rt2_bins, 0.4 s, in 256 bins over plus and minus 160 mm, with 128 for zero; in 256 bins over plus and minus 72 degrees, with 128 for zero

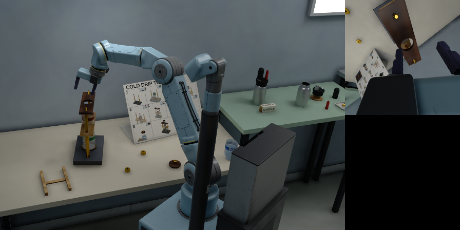R 658 25 340, 19 19 -96, 79 55 27, 65. Base. Camera -627 1089 1159, 54 -69 -49, -76 -64 6

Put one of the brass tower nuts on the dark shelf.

0 116 200 113 125 140 89 136 128 128 128
